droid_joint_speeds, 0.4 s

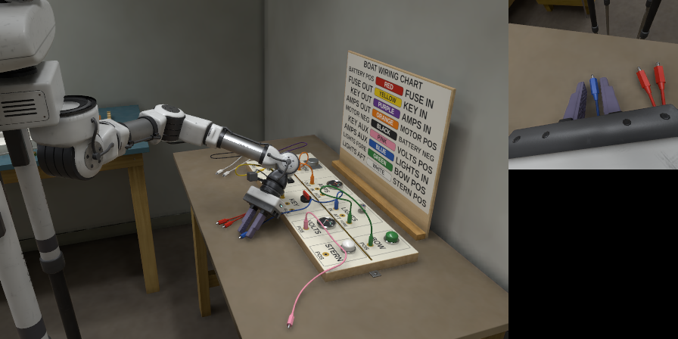R joints -55 83 108 83 -124 -100 -53, 635 63 15, -66 -34 -67, -45 89 0, 23. Torso joints 655. Base. Camera 351 -925 700, 27 86 -43, 95 -30 -1

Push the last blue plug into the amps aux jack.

[-0.01, 0.01, 0.00, 0.01, 0.01, 0.01, 0.00, 1.00, 0.000, 0.000, 0.000, 0.000]
